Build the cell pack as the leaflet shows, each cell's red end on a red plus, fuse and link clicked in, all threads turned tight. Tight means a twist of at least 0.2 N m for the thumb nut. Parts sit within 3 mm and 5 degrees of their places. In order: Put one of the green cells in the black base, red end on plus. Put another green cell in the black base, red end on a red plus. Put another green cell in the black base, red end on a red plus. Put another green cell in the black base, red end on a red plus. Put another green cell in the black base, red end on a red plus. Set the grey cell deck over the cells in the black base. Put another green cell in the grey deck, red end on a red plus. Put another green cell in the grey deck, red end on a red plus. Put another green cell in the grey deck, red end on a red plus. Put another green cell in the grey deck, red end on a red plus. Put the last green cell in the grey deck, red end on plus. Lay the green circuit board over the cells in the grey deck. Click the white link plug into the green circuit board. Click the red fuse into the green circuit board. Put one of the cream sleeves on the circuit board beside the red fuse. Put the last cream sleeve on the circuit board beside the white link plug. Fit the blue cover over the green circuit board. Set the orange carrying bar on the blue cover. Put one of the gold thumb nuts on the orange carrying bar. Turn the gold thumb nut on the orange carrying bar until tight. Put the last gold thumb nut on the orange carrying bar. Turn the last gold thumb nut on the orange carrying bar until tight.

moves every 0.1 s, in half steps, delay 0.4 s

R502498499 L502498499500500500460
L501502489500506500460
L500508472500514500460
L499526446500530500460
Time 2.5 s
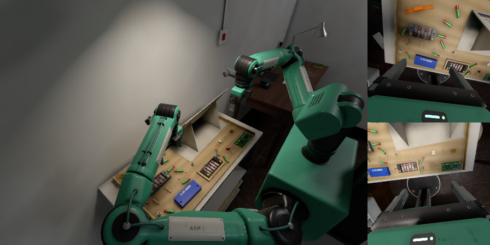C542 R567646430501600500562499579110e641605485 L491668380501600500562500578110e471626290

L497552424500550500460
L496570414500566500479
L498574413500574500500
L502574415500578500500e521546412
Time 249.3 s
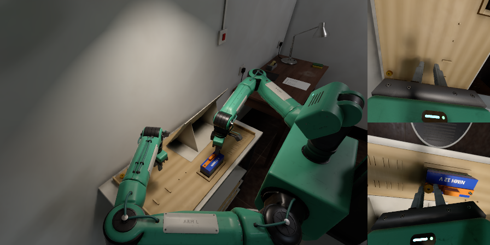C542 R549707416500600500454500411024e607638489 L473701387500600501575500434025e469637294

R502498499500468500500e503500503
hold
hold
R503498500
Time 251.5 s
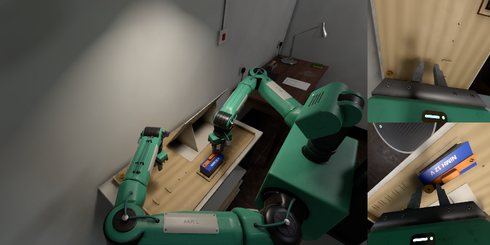C542 R549707416500600500408500462037e607636488 L473701387500600501575500434025e469637295

R560470575500436500500 L425514510507428505500e499504508
R567488580500428500500 L427518509508424504500
R569502583500424500500 L428520508509422505500
R569510583501422502500e624526511 L432526502511422504500
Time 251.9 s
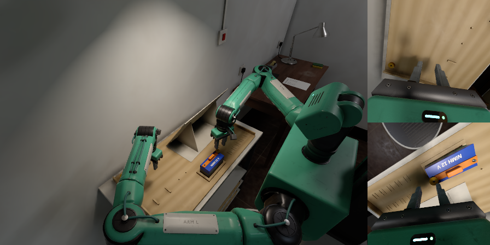C542 R553699422500600500416500445037e613633490 L464701388499600502588502453033e469637295

R569510583503426500500 L435532500513424503500
R568510581503434500500 L436538496513424503500
R552514563502454499500 L434536490513426503500e498518504
R536514543502470499500 L430532488513428500500e498516510
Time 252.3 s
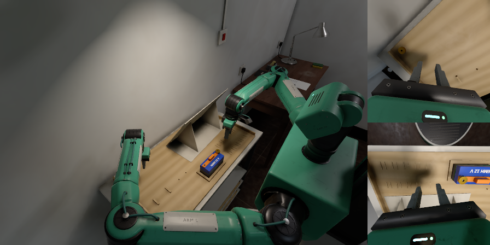C542 R567697439499600499455499411037e638637496 L448705390493600506600506507033e468639296

R517508520 L438526494513444500500
R505502506 L453524503508462501500
L474512503504480502500
R502498499500500500500
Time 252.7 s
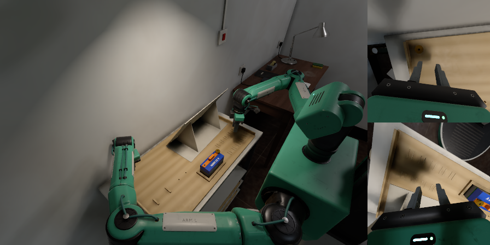C542 R579700455499600499495499400037e663642495 L434713389488599509580504560033e468643296

hold
hold
L500512500
L498530504
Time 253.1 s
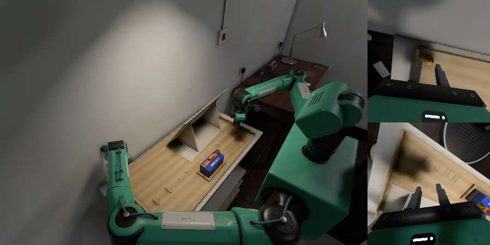C542 R580701456500600500499500400037e666643495 L425717390486598511563500578033e467646298

L497538505
L495534504
L497518500
hold
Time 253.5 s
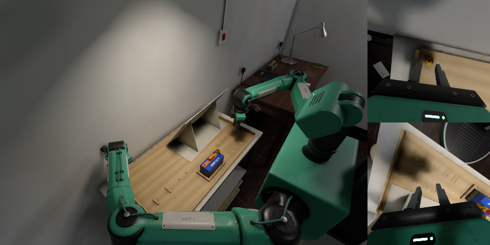C542 R581701456500600500499500400037e666643495 L425718390486598511563500577033e467647299

L502498499
hold
L502498499500500500485
hold
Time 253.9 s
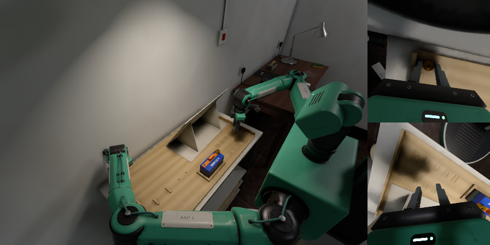C542 R580701456500600499499499400037e666643495 L424725391486598511563501577033e467650301

hold
hold
hold
hold
L519488497500500500490
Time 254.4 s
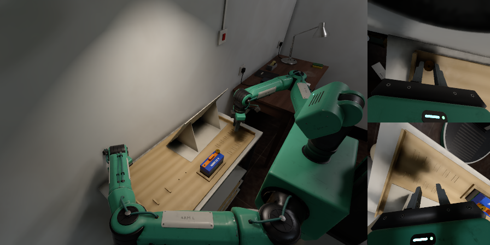C542 R580701456500600499499499400037e666643495 L424725391486598511563501577025e467650301

L541476499e501484489
L573470504e501474486
L600470511
L615474513
L620476512500498497500
L623478507500488497500e501482504
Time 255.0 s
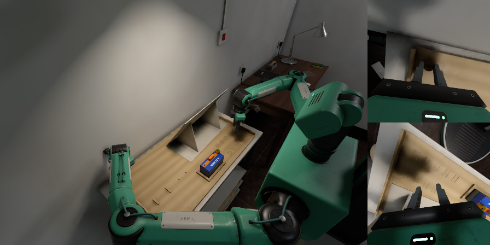C542 R580701456500600499499499400037e666643495 L428723391486598511563501577025e467649299

L623478504500476497500e502480514
L623480501499468498500e502478524
L622480500499464498500
L622476500499460498500
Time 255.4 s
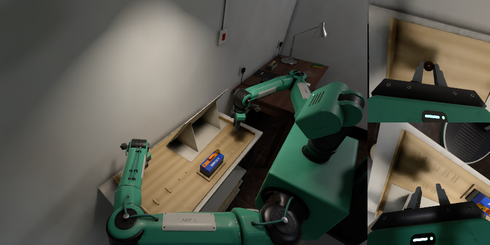C542 R581701456500600499499499400037e666644495 L451717393486598511563500578025e468644296

L621472498500458497500
L622468500502458499500e508474556
L621464501500458500500e511468566
L621462501500460500500e516470575
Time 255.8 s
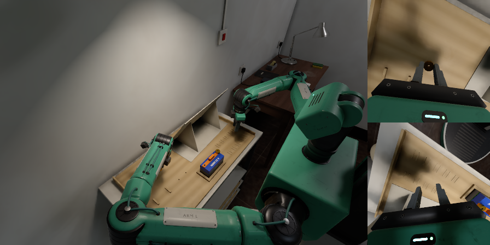C542 R581701456500600499499499400037e666644495 L477713394484598508545500589025e468639300

L619462502500464500500e519470576
L611470502500474500500
R500498497 L599480501500484500500
L574496501502492499500
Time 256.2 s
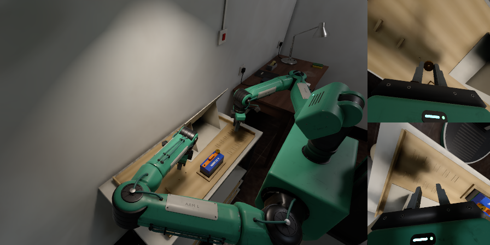C542 R581701456500600499499499400037e666644495 L502707394483599503516500599025e470634312

L546510498
L520512499
L506504498500500500500
hold
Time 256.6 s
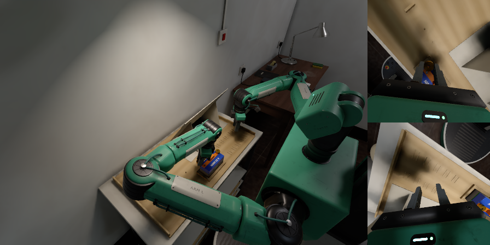C542 R581701457500600499499499400037e666644495 L526700394482598499496500600025e474628328

hold
L499500498
L496502498
L496506498
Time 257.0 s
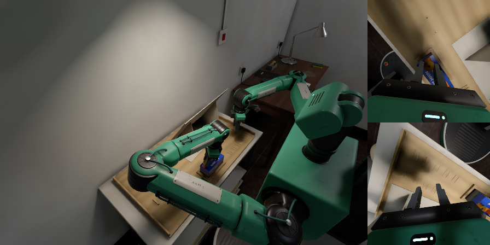C542 R581701456500600499499499400037e666644495 L532702395483598499495500600025e476629333

L496510498
L497510497
L500510497
L500510497
hold
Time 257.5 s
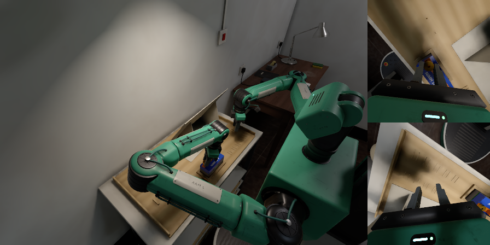C542 R581701456500600499499499400037e666644495 L531703395483598499495500600025e476630333

hold
hold
hold
L502500499500500500512
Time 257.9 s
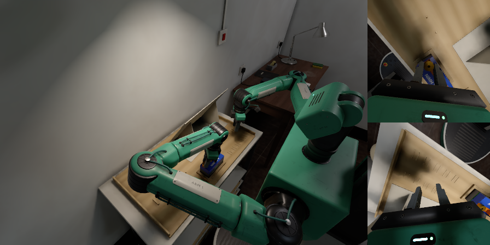C542 R581701456500600499499499400037e666644495 L531706395482598499495500600025e475631333

hold
hold
hold
hold
hold
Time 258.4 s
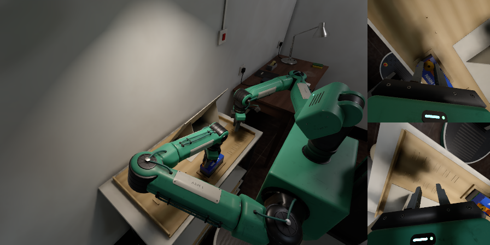C542 R581701456500600499499499400037e666644495 L531706395482598499495501600036e475631333

L500496497505484491500
L499496496507470481500
L496498495506464476500
L497500497505464478500e486518465
L499500498501478486500
hold
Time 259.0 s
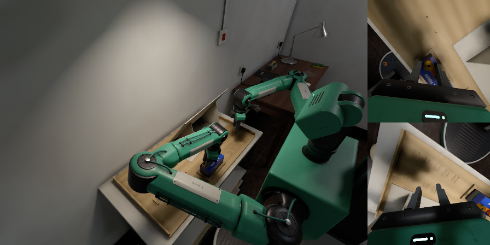C542 R581701457500600499499499400037e666644495 L531706395485599499490500600037e475632332

hold
hold
L500498497500524500482
L500498497500552500500
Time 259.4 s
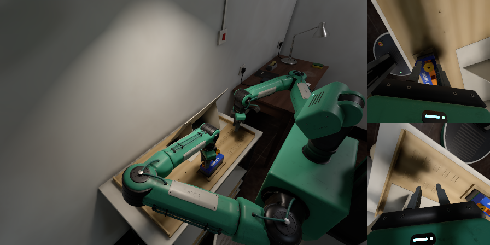C542 R580701456500600499499499400037e666643495 L531705395499600500468499595037e472636325

L500498497500584500500
L499498498500608500500e500508500
L500498500500620500500
L502498499500620500500
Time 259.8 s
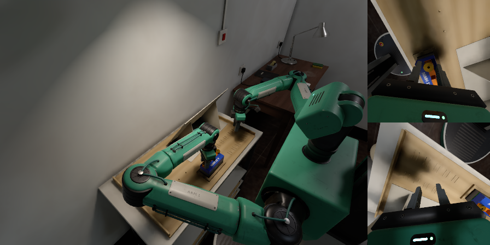C542 R581701456500600499499499400037e666644495 L531705395500600500474500597030e472636325

L502498499498622501490e498506501
L502500499498622501500
L502500499498620501500
L502500499498620501500e498506501
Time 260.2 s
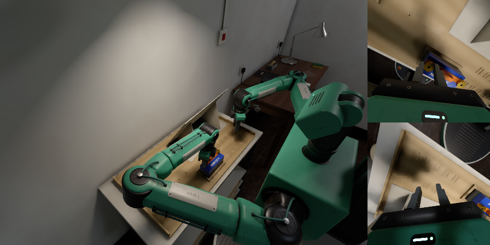C542 R581701456500600499499499400037e666644495 L531706395500600500534500594025e472638324

L502500499498620501500
L502500499498622501500
L503500497500622500500e500508503
L503500497500620500500
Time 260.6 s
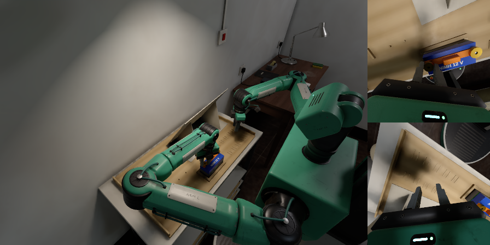C542 R581701456500600499499499400037e666644495 L531706395500600500598500522024e471640324

L503500497500622500500
L503500497500620500500
L503500497500622500500e500506500
L503500497498622501500
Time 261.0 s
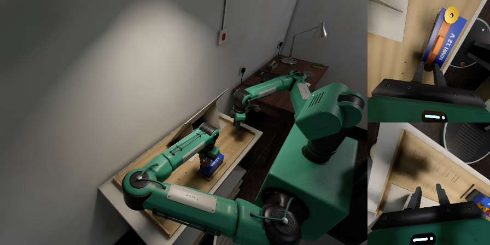C542 R580701456500600499499499400037e666644495 L531706395500600500579500438024e471641325

L503500497498620501500
L502500496499622498500e500508500
L500500497499622498500
L500500497498622501500
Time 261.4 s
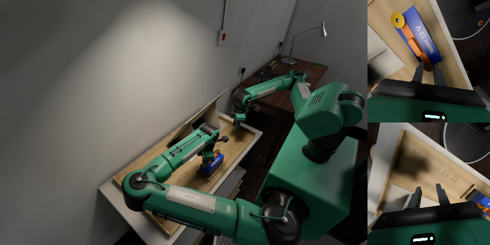C542 R580701456500600499499499400037e666644495 L531706395500600500501500400024e471643325

L500500497498620501500e500506503
L500500497498618501500
L500500497498598501500
L500500497500570500500
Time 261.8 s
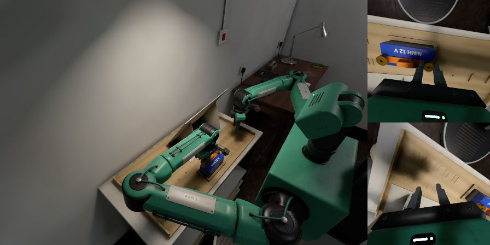C542 R581701456500600499499499400037e666644495 L531706394500600500423500436024e471644325

L500500497500538500500
hold
hold
hold
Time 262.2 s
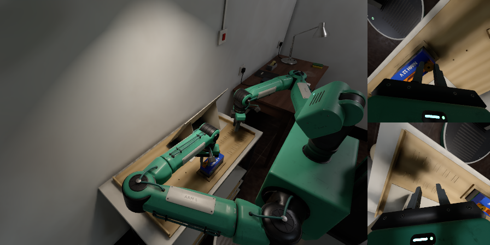C542 R581701456500600499499499400037e666643495 L531706394500600500401500513024e471645325

L500498497500476500510
L502498499500446500500e501490502
L502498499500416500500
L502498499501394502500
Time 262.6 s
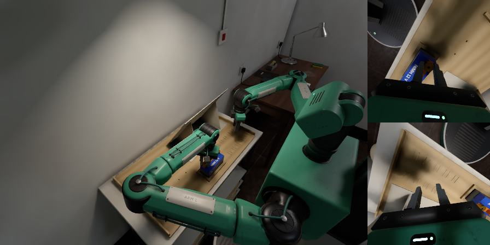C542 R581701456500600499499499400037e666643495 L531706394500600500404500529024e471646324

L499498498501380502500
L500500497500378500500e499494498
L500500497502378499500
L500498497503380500500
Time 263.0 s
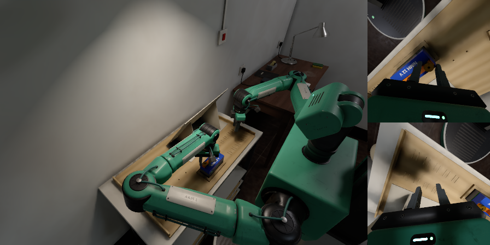C542 R581701456500600499499499400037e666644495 L531706394500600500400500494034e471644325

L500498497501380502500
L500498497500378500500e500490500
L502498499502380499500
L502498499502380499500
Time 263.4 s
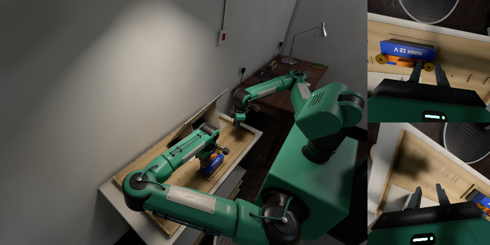C542 R581701456500600499499499400037e666644495 L531706395500600500441500419034e471643325

L500500497500378500500
L499498498500378500500e501492502
L500498497501380502500
L500498497503380500500
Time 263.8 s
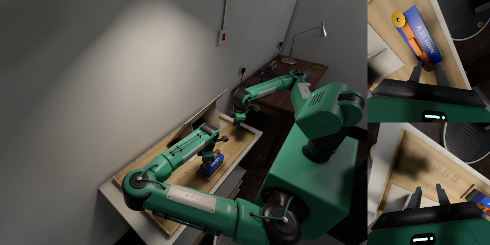C542 R581701456500600499499499400037e666643495 L531706395500600500525500403034e471642325

L500500497502378499500e500492497
L500498497502378499500
L502498499500380500500
L502498499500380500500
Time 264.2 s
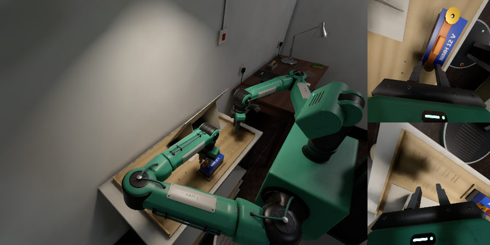C542 R581701456500600499499499400037e666643495 L531706395500600500591500459034e471641325

L500500497502380499500e500490497
L500498497503378500500
L500498497501380502500
L500498497500384500500
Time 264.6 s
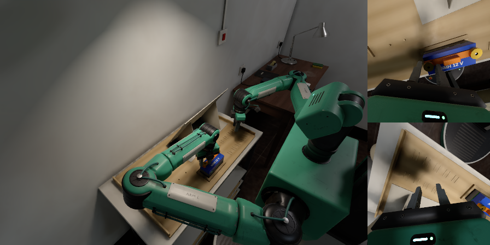C542 R581701456500600499499499400037e666644495 L531706395500600500589500545034e471639325

L500500497502402499500
L500498497503428500500e502492499
L500498497500462500500
L500498497500488500500
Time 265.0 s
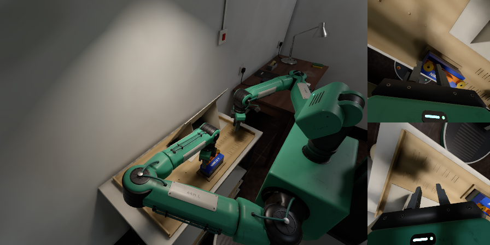C542 R581701456500600499499499400037e666644495 L531706395500600500522500598034e472637325

hold
hold
hold
L502498499500524500484
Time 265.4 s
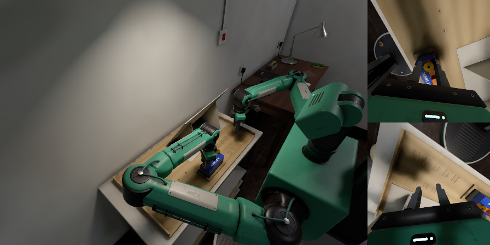C542 R581701456500600499499499400037e666644495 L531706395500600500470500595034e472636325

L502498499500554500500
L500498497500584500500
L502498499500608500500e497506497
L502498499500618500500
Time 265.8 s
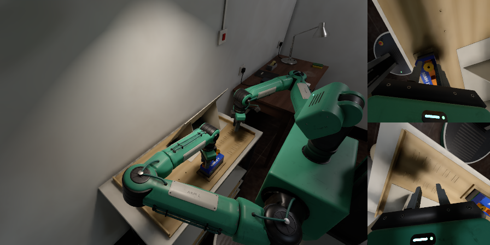C542 R581701456500600499499499400037e666644495 L531706395500600500470500595030e472636325

L502498499498622501490
L502500499498622501500e497508500
L500500497497622500500
L502500499498622501500
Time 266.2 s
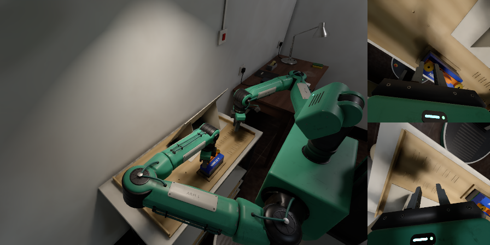C542 R581701456500600499499499400037e666644495 L531706395500600500535500594025e472638325

L502500499498622501500
L502500499498620501500e498504501
L502500499498620501500
L502500499498622501500
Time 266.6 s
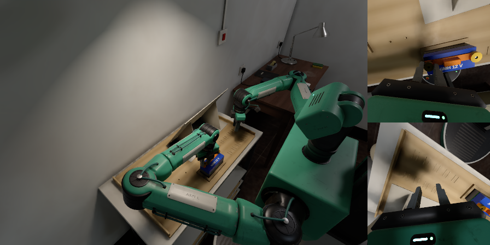C542 R581701456500600499499499400037e666644495 L531706395500600500595500532024e471639324

L503500497500622500500e500506500
L503500497500622500500
L503500497500622500500
L500500497500622500500
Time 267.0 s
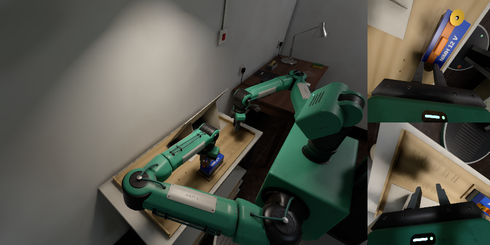C542 R581701456500600499499499400037e666644495 L531706395500600500585500447024e471641325

L500500497498622501500e500506503
L500500497498622501500
L500500497497622500500
L500500497497622500500e500502500
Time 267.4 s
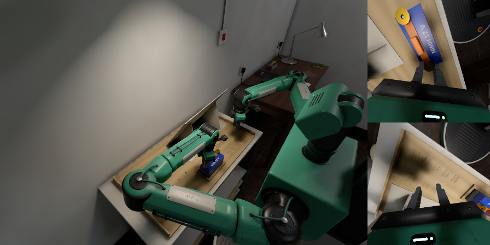C542 R581701456500600499499499400037e666644495 L531706394500600500512500401024e471643325

L500500497498620501500
L500500497498620501500
L500500497498618501500
L500500497498598501500e501502504
